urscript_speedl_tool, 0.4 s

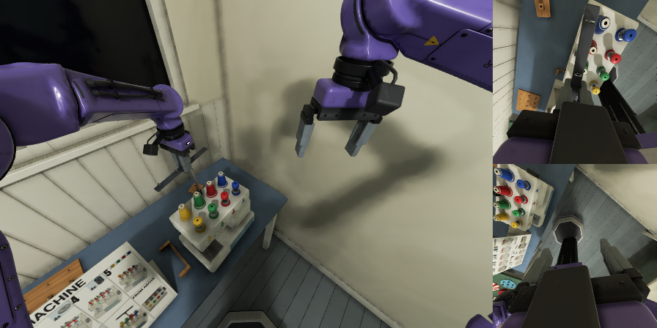R 159 200 260, 0 100 0, 100 0 3, 94. L -207 379 395, -1 100 -1, 88 0 -47, 16. Base. Camera 1520, 0 68 73, 100 0 0

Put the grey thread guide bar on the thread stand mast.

speedl(in_tool([0.000, 0.000, 0.000, 0.00, 0.00, 0.00]), a=5) # right
rq_move(0) # right
speedl(in_tool([0.036, -0.004, 0.005, -0.01, -0.01, 0.21]), a=5) # left
rq_move(255) # left
set_base([0.000, 0.000, 0.000])
